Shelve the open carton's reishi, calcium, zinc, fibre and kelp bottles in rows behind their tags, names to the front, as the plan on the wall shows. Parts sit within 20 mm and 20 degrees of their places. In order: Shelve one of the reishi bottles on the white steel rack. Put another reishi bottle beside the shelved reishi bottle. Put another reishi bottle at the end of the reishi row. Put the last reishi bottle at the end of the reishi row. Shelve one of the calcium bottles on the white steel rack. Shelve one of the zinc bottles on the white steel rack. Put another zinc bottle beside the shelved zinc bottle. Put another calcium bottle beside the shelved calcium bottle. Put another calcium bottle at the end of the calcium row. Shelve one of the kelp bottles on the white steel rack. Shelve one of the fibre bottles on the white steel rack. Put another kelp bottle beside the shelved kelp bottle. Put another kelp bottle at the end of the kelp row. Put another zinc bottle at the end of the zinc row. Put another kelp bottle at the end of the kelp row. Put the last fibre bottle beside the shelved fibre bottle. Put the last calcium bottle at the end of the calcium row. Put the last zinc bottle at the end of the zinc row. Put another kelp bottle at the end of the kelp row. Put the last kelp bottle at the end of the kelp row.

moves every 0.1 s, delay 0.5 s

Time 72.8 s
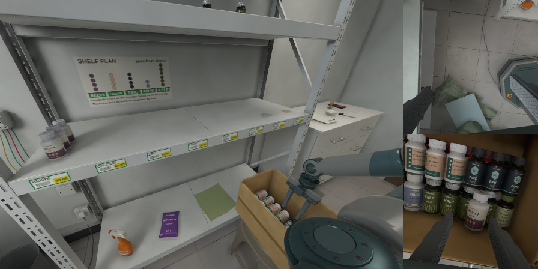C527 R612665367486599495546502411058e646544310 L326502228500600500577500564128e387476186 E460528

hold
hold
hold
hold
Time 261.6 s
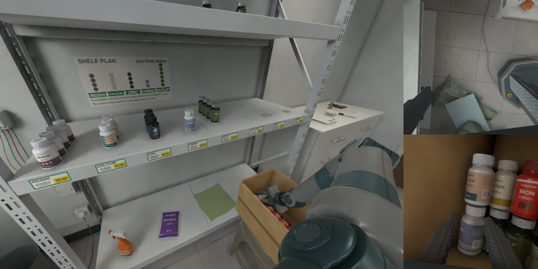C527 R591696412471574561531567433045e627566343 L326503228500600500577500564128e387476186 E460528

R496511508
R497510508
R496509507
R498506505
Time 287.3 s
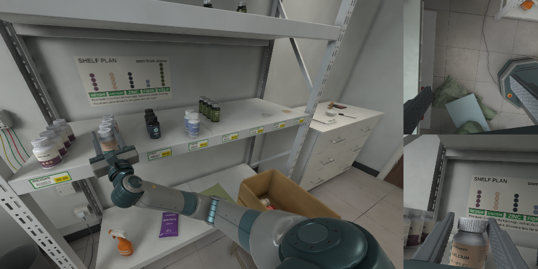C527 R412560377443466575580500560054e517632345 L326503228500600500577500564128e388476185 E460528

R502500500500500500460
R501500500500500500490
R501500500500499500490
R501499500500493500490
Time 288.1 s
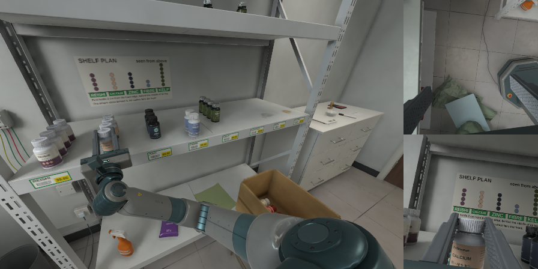C527 R413560378455466582588500548042e509633340 L326503228500600500577500564128e388476186 E460528

R501499498500476500500
R500499498501476500500
R501499498501477500500
R501499498500482500500
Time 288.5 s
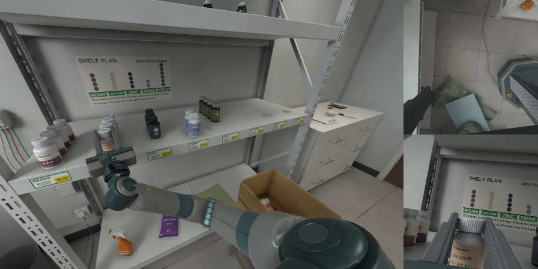C527 R412560377444466575580500560042e515632344 L326503228500600500577500564128e388476186 E460528

R502500499500489500513
hold
hold
hold
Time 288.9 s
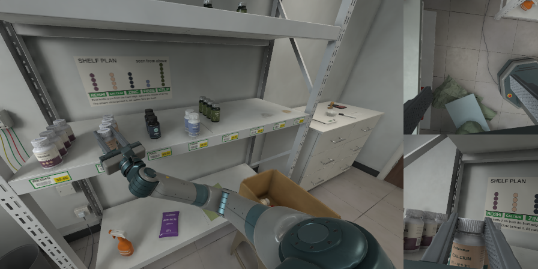C527 R412560377426466558562500579042e530628352 L326503228500600500577500564128e388476185 E460528

hold
hold
R510494494
R518490489
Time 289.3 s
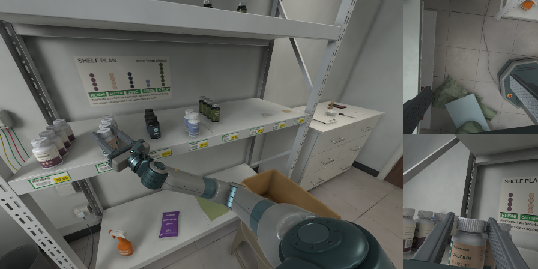C527 R412560377419466548552500586055e539624357 L326502228500600500577500564128e388476185 E460528

R528488483500499500500
R533490480499496499500
R535501478497491498500
R535513478496486497500
R532528478494482496500
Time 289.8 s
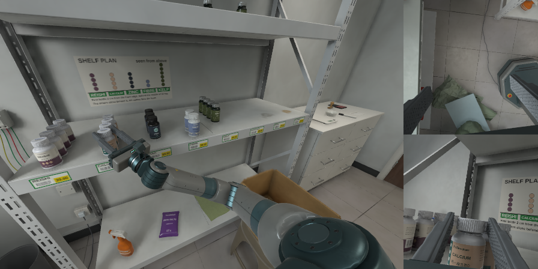C527 R413559376419466548551500586055e539624357 L326503228500600500577500564128e388476185 E460528

R531538479492480494500
R530546479489479492500
R531552480487480490500
R532557485485483488500
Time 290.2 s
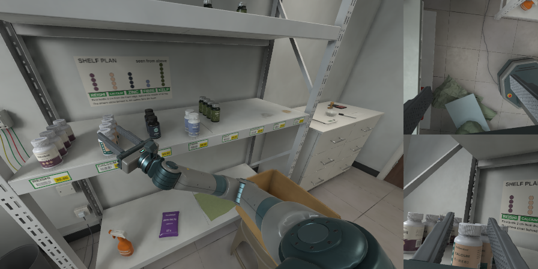C527 R422558370416468545547501588055e548621359 L326503228500600500577500564128e388476185 E460528

R533560492484487486504
R533559501483492484500
R533558509482496483500
R533553518482501482500e538457501
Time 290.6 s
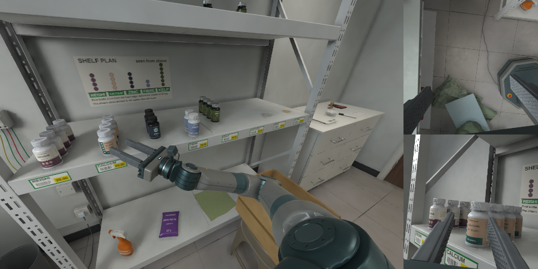C527 R431570363407477528528507596055e569617360 L326502228500600500577500564128e388476185 E460528

R533548524482504482500e532458501
R534542528483508482500
R535538529484510482500
R538534529484512483500
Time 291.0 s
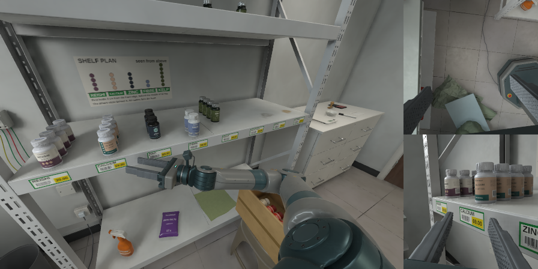C527 R441589361402495518516521596059e589607358 L326502228500600500577500564128e387476185 E460528

R540531529485513483500
R544529528485514484500
R547528526485515484500
R553527524485516485500
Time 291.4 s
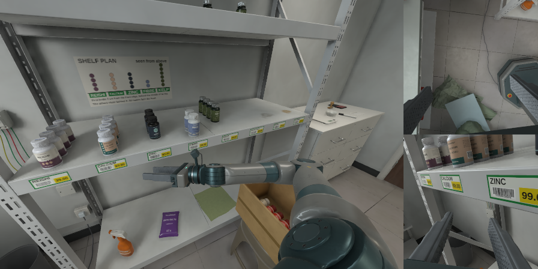C527 R451604369404517521526535590059e600595358 L326503228500600500577500564128e387476185 E460528

R557526522485516485500
R562525520485517486500
R566524518485517487500
R570524515485518488500
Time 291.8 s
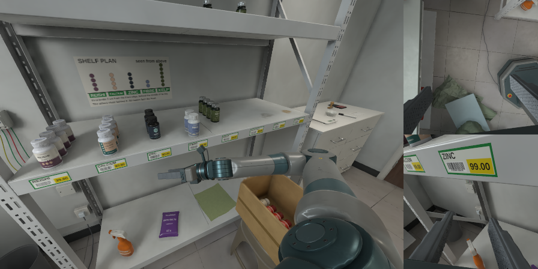C527 R464614378412538529545543578059e607583357 L326503228500600500577500564128e387476185 E460528

R573523512486518488500
R575523508486519488500
R576522505487519489500
R577522502487520490500
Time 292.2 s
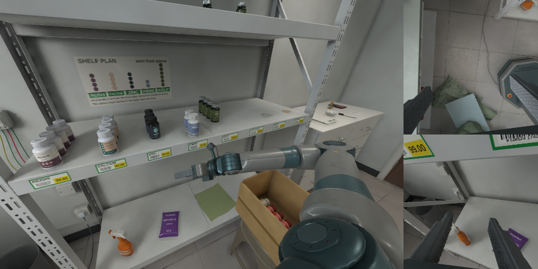C527 R482623385425556536564546561059e615573354 L326503228500600500577500564128e387476185 E460528

R577521500488520491500
R578521497489521491500
R578521494489521491500e515466475
R577521492490521491500e513470476
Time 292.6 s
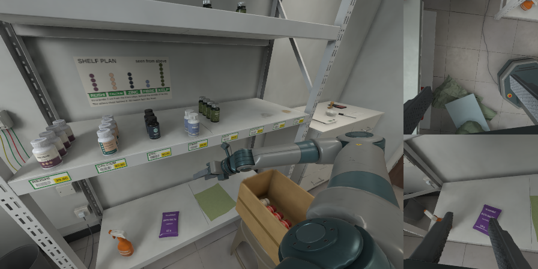C527 R504630389441571539580545540059e623561347 L326503228500600500577500564128e387476185 E460528

R577522491490521492500e511473477
R576522489491521492500
R576523488491522492500
R576524487492522492500
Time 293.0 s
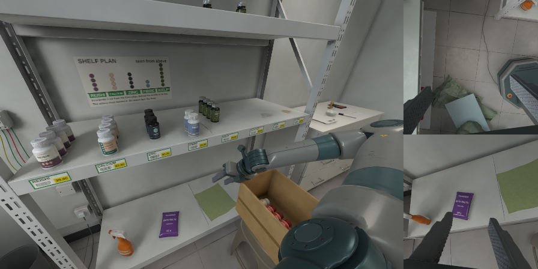C527 R528637390457581540590541515059e630549339 L326503228500600500577500564128e387476186 E460528

R575525486492522492500
R575526485492522493500
R574527484492522493500e503492490
R573529482492523493500
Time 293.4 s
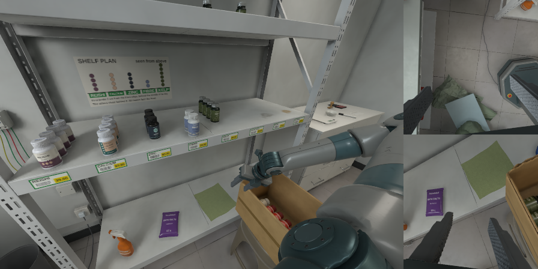C527 R552645387473588539594533490059e634539331 L326502228500600500577500564128e387476186 E460528

R572531481492523492500
R570533481492523492500
R568535480492523492500
R567537479492523492500
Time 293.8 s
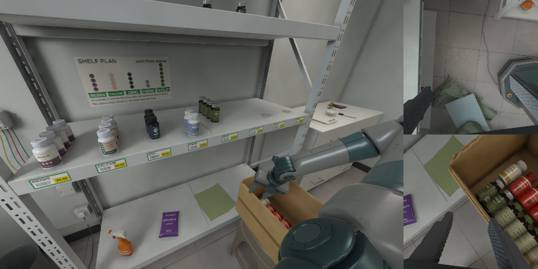C527 R576653383489593536591524465059e635532326 L326503228500600500577500564128e387476186 E460528

R565539478492523491500e499518511
R565540477492523491500
R563540477493523491500
R558538477493522492500
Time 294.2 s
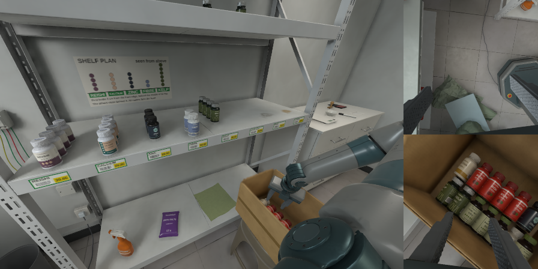C527 R598663378504596528580514442059e636531325 L326502228500600500577500564128e387476186 E460528

R553535479494520493500
R544528482495516494500
R535523485496513495500
R522514491
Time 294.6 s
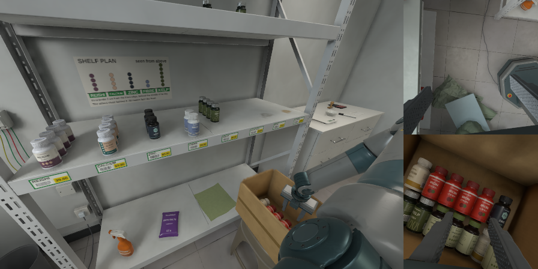C527 R619676371518597517564501423059e635536328 L326502228500600500577500564128e387476186 E460528

hold
R505501498
hold
hold
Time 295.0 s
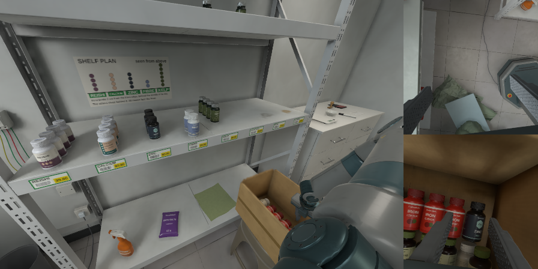C527 R635687365527596505546492412059e634543332 L326503228500600500577500564128e387476186 E460528

R500499499
hold
hold
R499499499
